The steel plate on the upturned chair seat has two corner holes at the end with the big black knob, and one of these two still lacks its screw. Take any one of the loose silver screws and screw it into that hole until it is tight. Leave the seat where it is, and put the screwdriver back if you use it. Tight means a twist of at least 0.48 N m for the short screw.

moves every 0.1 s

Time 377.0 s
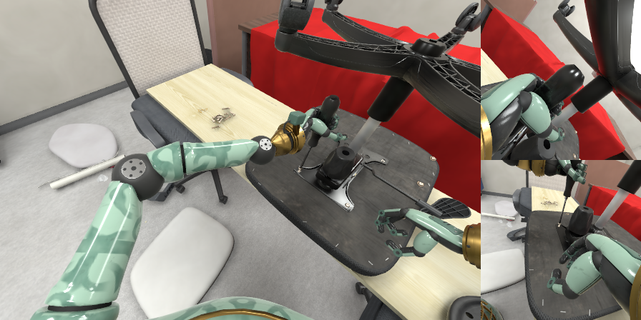C551 R570601281449586492485501599005t515527590i515552592m505536562e599595217 L557570333600499498498490401000t490484600i516474572m505473571e461564291

L498500513500459500500e533483489
L496501512500460500500
L495500509501467500500
L496500505500476501500
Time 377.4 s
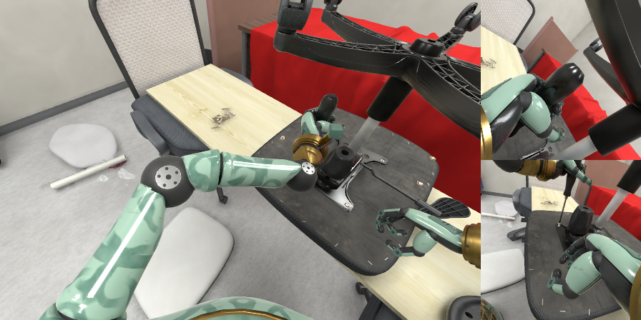C551 R570601281449586492485501599005t515527590i515552592m505536562e599595217 L555571340587500549549491413000t490484600i516474572m505473571e475560286

L497499502499486500500
hold
hold
hold
hold
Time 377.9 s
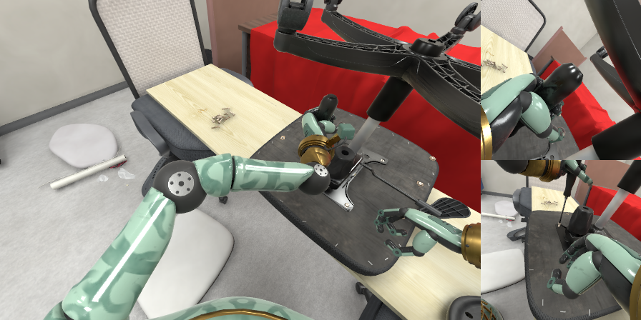C551 R570601281449586492485501599005t515527590i515552592m505536562e599595217 L554571340583500556556490418000t490484600i516474572m505473571e480560284

hold
L500500499
L500500500
hold
hold
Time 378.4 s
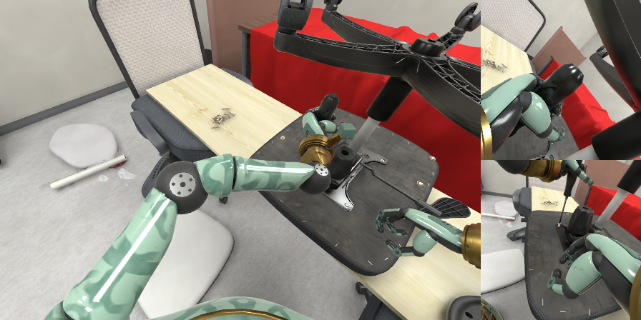C551 R570601281449586492485501599005t515527590i515552592m505536562e599595217 L555571341583500556556490418000t490484600i516474572m505473571e480560284

Li500499494m500499493
Lm500501491
Li500499494m500500491
Li500499494m500500491
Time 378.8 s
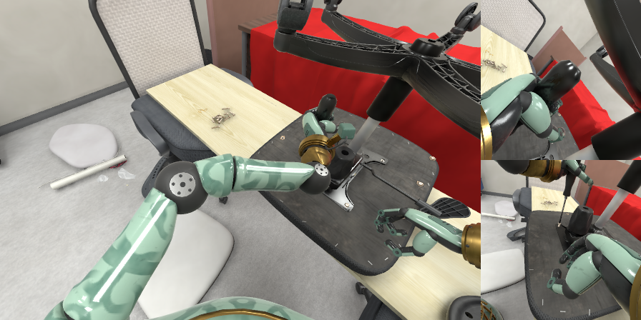C551 R570601281449586492485501599005t515527590i515552592m505536562e599595217 L555571341583500556556490417000t490484600i516473566m505473563e480560284

Li500499494m500500491
Li500499493m499499490
Li500498494
Li500498494
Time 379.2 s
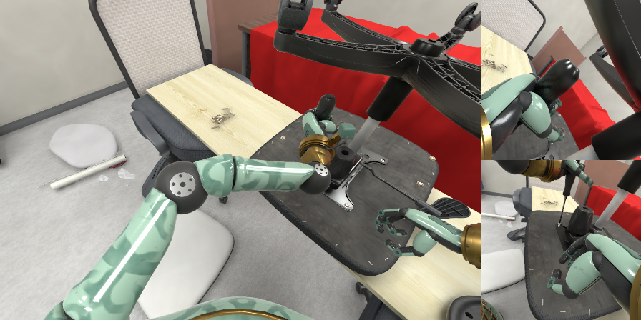C551 R570601281449586492485501599005t515527590i515552592m505536562e599595217 L555571341583500556556490417000t490484600i516472562m504473559e480560284

hold
hold
L500500497501507500500
L501500495501514500500
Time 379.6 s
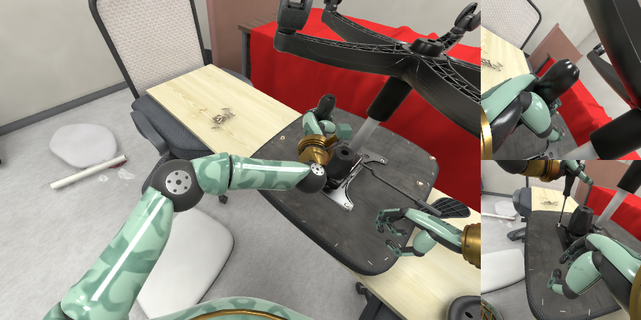C551 R570601281449586492485501599005t515527590i515552592m505536562e599595217 L555571340585500552552491415000t490484600i516472562m504473558e479560284

L500501493500522500500
L501501491500529500500
L501501489499532499500
L500501488499533499500
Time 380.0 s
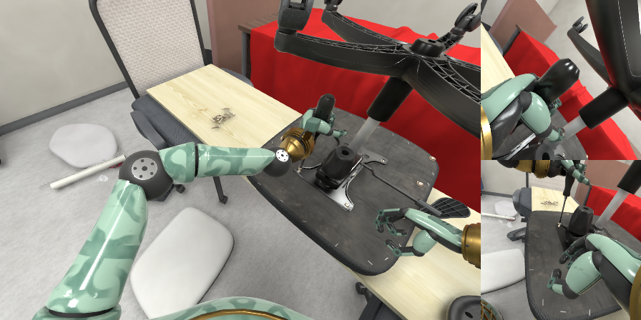C551 R570601281449586492485501599005t515527590i515552592m505536562e599595217 L557571335600500509509490401000t490484600i516472562m504473558e467560289

L499501488500533500500
L497501489500532500500
L495501490500532500500
L494501491500531499500
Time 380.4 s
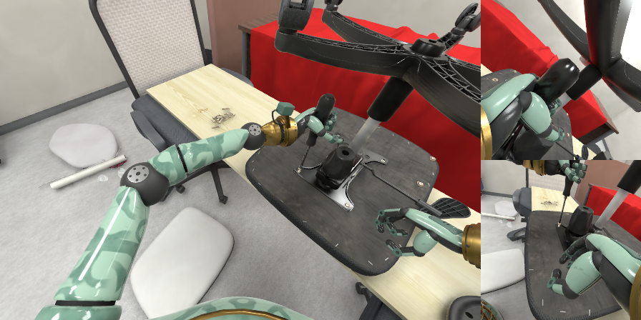C551 R570601281449586492485501599005t515527590i515552592m505536562e599595217 L556571329592501462462490408000t490484600i516472562m504473558e461571291

L494501492500525499500
L495501493500518499500
L497501495500510499500
L498501497499504499500
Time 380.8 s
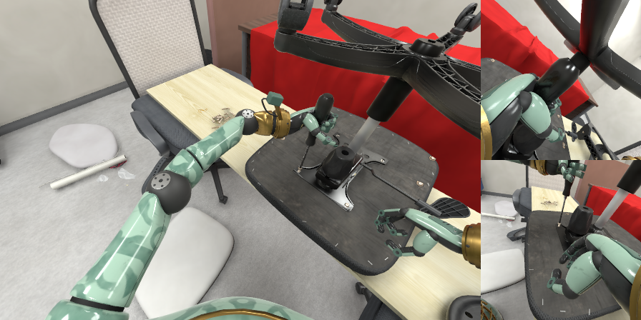C551 R570601281449586492485501599005t515527590i515552592m505536562e599595217 L554571326581501442442490419000t490484600i516472562m504473558e470574290

hold
hold
Li500502505m500502507
Li500502506m500499510
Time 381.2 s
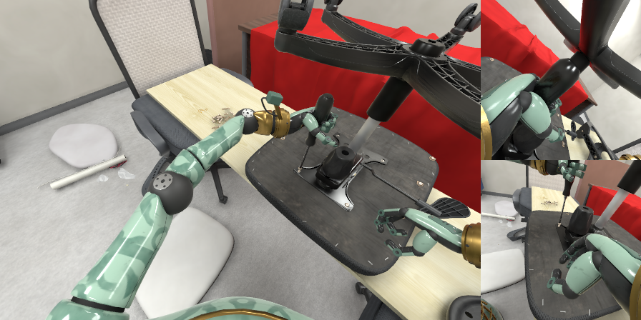C551 R570601281449586492485501599005t515527590i515552592m505536562e599595217 L554571326581501441441490420000t490484600i516472563m504474559e471574290

Li500501506m500497513
Li500500507m500497512
Li500500507m500502506
Li500501505m500503501
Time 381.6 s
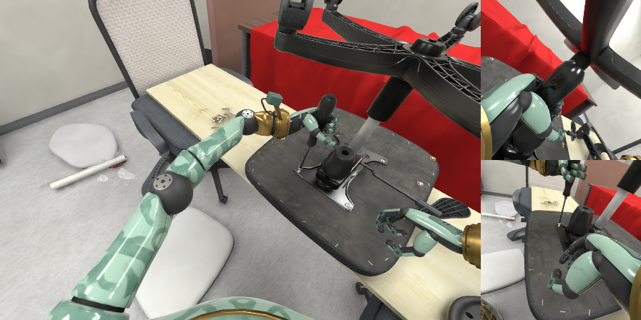C551 R570601281449586492485501599005t515527590i515552592m505536562e599595217 L554571326581500441441490420000t490484600i516474573m504473574e471574289

Li500501500m501501497
Li500500498
hold
Lm500499500
Lm500499500
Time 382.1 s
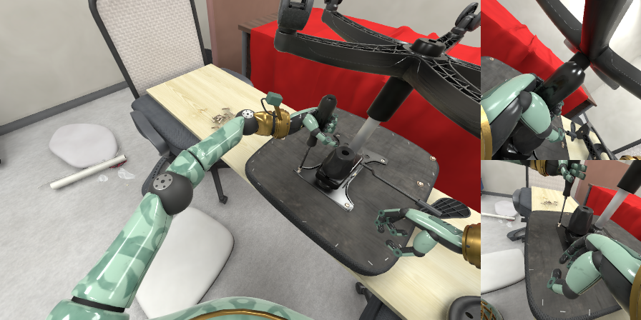C551 R570601281449586492485501599005t515527590i515552592m505536562e599595217 L554571326581500441441490420000t490484600i516474572m505473571e471574289

Lm500499500
Lm500499500
hold
L497500497
L497500496
hold
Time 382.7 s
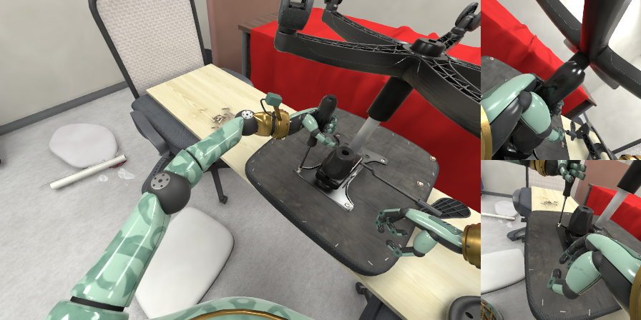C551 R570601281449586492485501599005t515527590i515552592m505536562e599595217 L554571326581500441441490420000t490484600i516474572m505472571e470575290

hold
hold
L500499501501491500500
L502499503501482500500
L502499505500473500500
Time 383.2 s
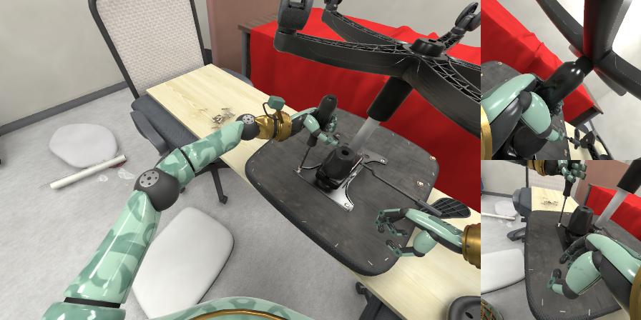C551 R570601281449586492485501599005t515527590i515552592m505536562e599595217 L554571327586501449449490414000t490484600i516474572m505472571e463574291

L503498508500465499500
L502498509500462499500e507463494
L501499511500461499500e525466489
L498500513500459500500e536475485
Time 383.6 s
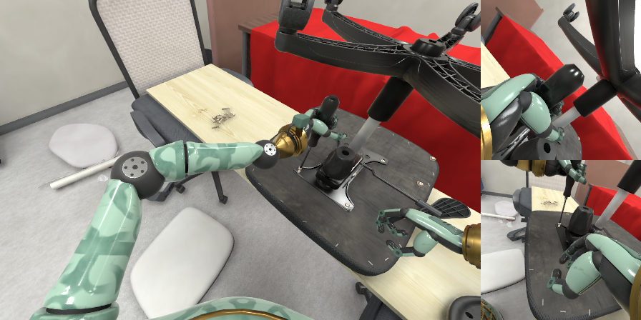C551 R570601281449586492485501599005t515527590i515552592m505536562e599596217 L557570333600499498498490401000t490484600i516474572m505472571e464560289

L496500512500460501500e543487483
L495500509500467501500e539499485
L496500505500476500500
L498499502500486500500
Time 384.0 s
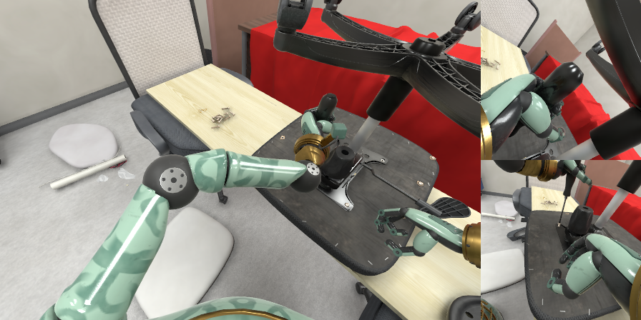C551 R570601281449586492485501599005t515527590i515552592m505536562e599595217 L554571340587500549549490413000t490484600i516474572m505472571e479557283

hold
hold
L498500498
hold
